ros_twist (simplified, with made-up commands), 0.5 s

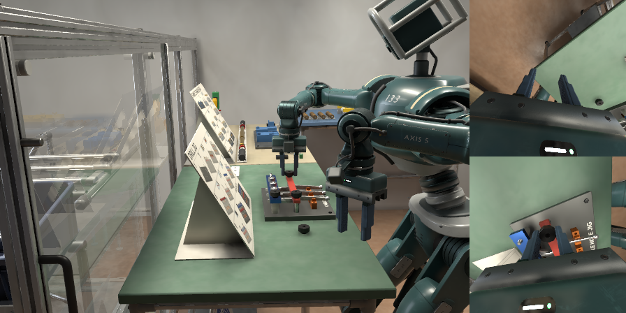R 364 -214 79, 0 0 -100, -99 15 0, 31. L 298 403 134, 0 0 -100, 63 -78 0, 46. Base. Camera 506 1224 493, 3 -97 -24, -100 -2 -4

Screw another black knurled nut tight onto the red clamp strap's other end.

right_twist: {linear: {x: -0.001, y: 0.001, z: 0.000}, angular: {x: 0.00, y: 0.00, z: 0.14}}
right_gripper: {position: 0.046}
left_twist: {linear: {x: 0.000, y: 0.000, z: 0.000}, angular: {x: 0.00, y: 0.00, z: 0.00}}
left_gripper: {position: 0.046}
cmd_vel: {linear: {x: 0.000, y: 0.000}, angular: {z: 0.000}}
